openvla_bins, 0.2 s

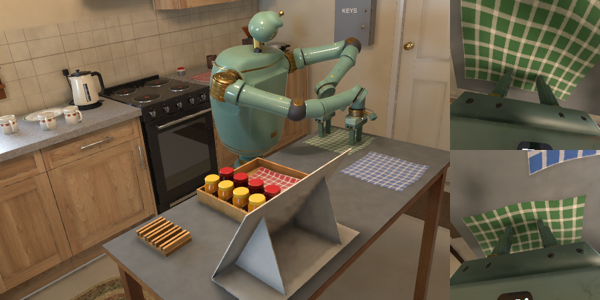R 576 -41 1692, 9 91 41, -71 35 -62, 50. L 471 -80 1809, 10 91 40, -70 35 -62, 50. Base. Camera 716, -9 -91 -40

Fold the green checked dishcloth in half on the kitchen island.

128 128 129 128 128 128 117 128 128 128 128 128 128 116 128 128 128
